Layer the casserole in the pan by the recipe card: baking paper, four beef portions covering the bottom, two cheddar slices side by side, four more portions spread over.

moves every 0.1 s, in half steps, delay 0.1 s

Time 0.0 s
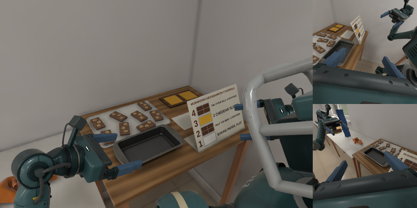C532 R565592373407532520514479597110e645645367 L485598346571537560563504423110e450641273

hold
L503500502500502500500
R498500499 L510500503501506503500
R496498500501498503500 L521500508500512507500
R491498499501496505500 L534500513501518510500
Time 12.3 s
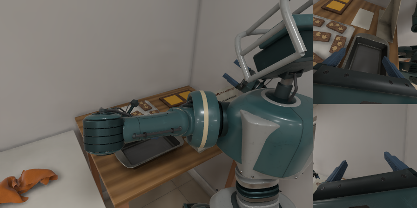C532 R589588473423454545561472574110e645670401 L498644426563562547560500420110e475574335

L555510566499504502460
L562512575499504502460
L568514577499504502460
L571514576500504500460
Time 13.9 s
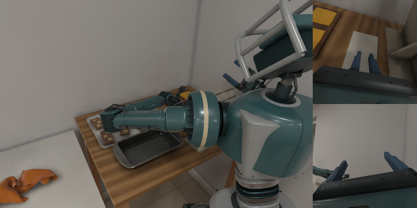C532 R589588473423454545561472574110e645671401 L553656480565564540553500415022e464617404

L500500500
hold
L502504501500502500500
L513520507
L521538514
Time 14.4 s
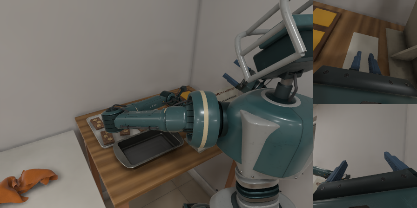C532 R589588473423454545561472574110e645671401 L553656481565564540553500415022e464618405

L521544514
L514538509502500501500
L508530503
L502526501
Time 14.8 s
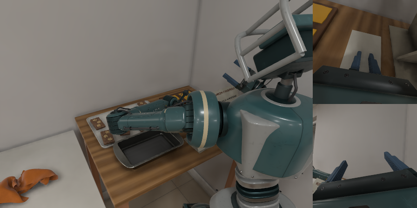C532 R589588473423454545561472574110e645671401 L557664483565564540552500415022e468623409

hold
L498514499
hold
hold
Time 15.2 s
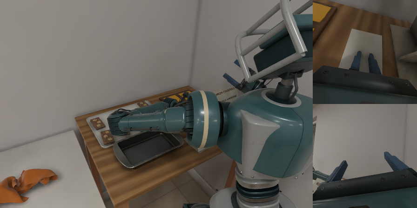C532 R589588473423454545561472574110e645671401 L558666484566563541552501415022e468624409

L498514499497498503494
hold
hold
L496514499499500504494
hold
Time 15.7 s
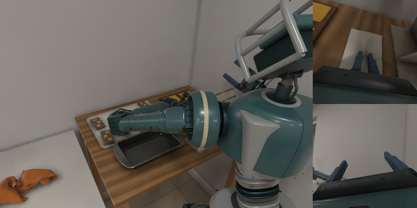C532 R589588473423454545561472574110e645671401 L558666484566563541553500415017e468624409

L496514499497500503497
hold
L496514499497500501497
hold
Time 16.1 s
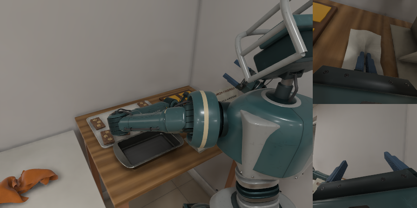C532 R589588473423454545561472574110e645671401 L558666484566563541553501415007e468624409

L499514497497500503497
hold
hold
L497514497497500503504
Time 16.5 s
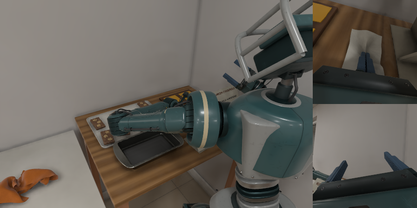C532 R589588473423454545561472574110e645671401 L558666484566563542553501415002e468624409

hold
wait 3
L499486497
L499458497
L499430502
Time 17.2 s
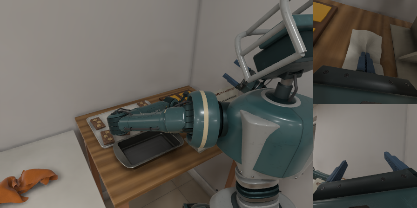C532 R589588473423454545561472574110e645671401 L558664483565564541553501415002e468624409

L496422499
L485426488
L468436476
L446458455498500499500
